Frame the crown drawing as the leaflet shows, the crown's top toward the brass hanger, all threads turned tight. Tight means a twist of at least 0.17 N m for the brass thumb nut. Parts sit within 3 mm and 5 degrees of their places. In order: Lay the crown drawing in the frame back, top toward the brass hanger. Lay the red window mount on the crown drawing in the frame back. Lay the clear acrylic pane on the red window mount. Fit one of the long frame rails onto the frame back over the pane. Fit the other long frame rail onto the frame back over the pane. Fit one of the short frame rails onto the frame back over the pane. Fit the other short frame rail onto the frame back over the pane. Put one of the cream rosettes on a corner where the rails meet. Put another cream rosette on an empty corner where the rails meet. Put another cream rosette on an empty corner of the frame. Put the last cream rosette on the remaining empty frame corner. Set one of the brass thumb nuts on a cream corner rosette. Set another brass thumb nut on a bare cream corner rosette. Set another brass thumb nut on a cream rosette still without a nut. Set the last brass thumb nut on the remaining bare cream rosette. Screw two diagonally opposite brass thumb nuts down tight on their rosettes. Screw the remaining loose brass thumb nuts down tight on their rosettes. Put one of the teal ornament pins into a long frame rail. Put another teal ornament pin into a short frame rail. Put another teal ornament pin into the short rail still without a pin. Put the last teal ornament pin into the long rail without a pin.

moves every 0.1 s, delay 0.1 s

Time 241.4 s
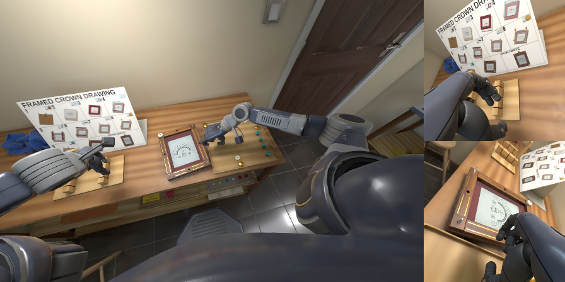C558 R506649338499600500401499489023t516520606i517573608m506543574r491540566l479539560e597582310 L408617295500600500570500428035t515478624i524429625m507428625r490460566l479461560e376550217 E487557

R549504485500489499500e525499473
R545505486499490500500e521500474
R541505488499490500500e516499478
R533507490500492499500
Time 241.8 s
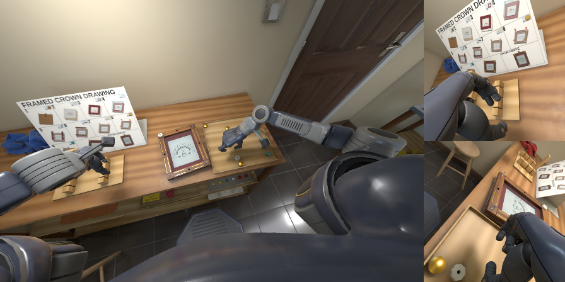C558 R526651332499600501404499473023t516520606i517573608m506543574r491540566l479539560e609582298 L408616296500600500570500428035t515478624i524429625m507428625r490460566l479461560e376550217 E487557

R524509493500494499500
R513510496
R505509498
R501505499
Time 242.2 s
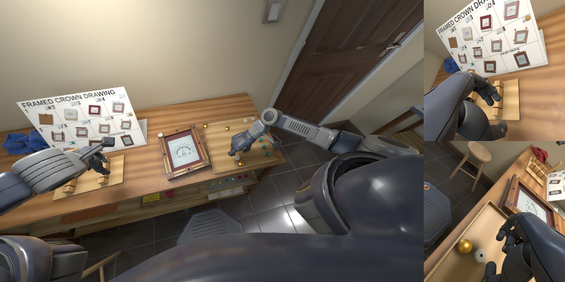C558 R535655330500600500406500466023t516520606i517573608m506543574r491540566l479539560e612583292 L408617296500600500570500428035t515478624i524429625m507428625r490460566l479461560e376550217 E487557

hold
hold
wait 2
R499500499
hold
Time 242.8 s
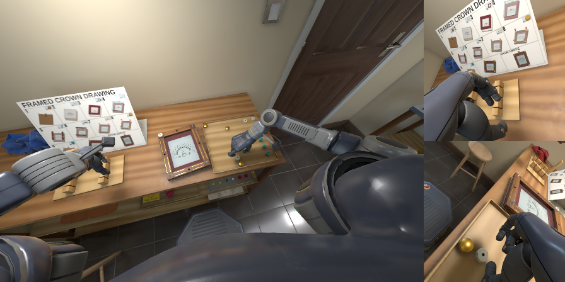C558 R535656330500600500406500466023t516520606i517573608m506543574r491540566l479539560e612584292 L408617296500600500570500428035t515478624i524429625m507428625r490460566l479461560e376550217 E487557

hold
hold
R500509499500500501500
R499518500
R500521500e494510502
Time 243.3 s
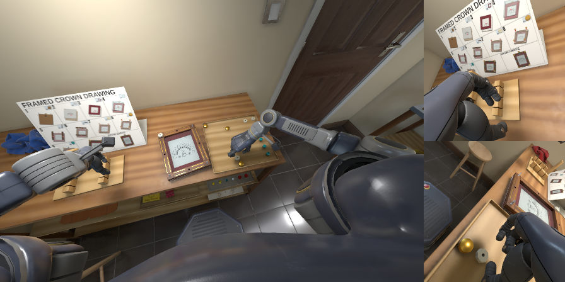C558 R534657330500600500406500466023t516520606i517573608m506543574r491540566l479539560e612585292 L408617296500600500570500428035t515478624i524429625m507428625r490460566l479461560e376550217 E487557

R500519499500499500500e494508503
R500516499e495508502
R500512499e496506501
R500506499
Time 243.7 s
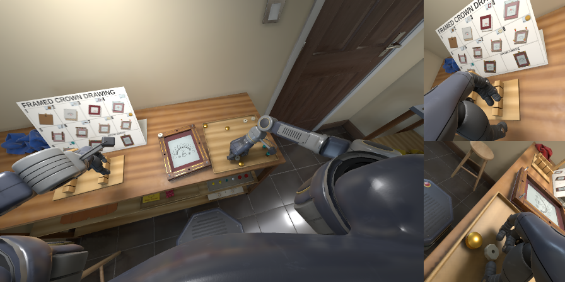C558 R534666330499600500406499465023t516520606i517573608m506543574r491540566l479539560e609589292 L408616296500600500570500428035t515478624i524429625m507428625r490460566l479461560e376550217 E487557

hold
hold
Rt501504500i500497501
Rt501505500i500496501
